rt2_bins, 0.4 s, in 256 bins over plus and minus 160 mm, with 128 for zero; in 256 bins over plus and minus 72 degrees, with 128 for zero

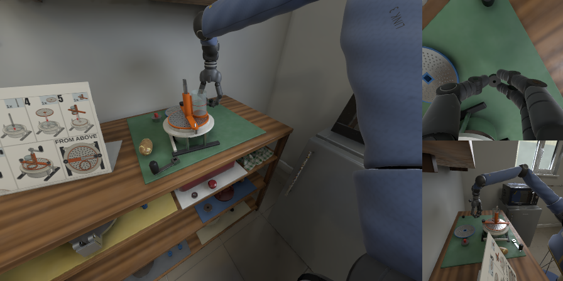R 887 -164 74, 2 1 -100, -34 -94 -1, 13, tips 0 -18 174, 15 17 177, -15 19 177. Base. Camera 141 -20 386, 78 -15 -61, -20 -98 0

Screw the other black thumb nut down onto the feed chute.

0 46 105 150 128 128 162 255 128 128 128 128 128 128 128 126 128 128 128 128
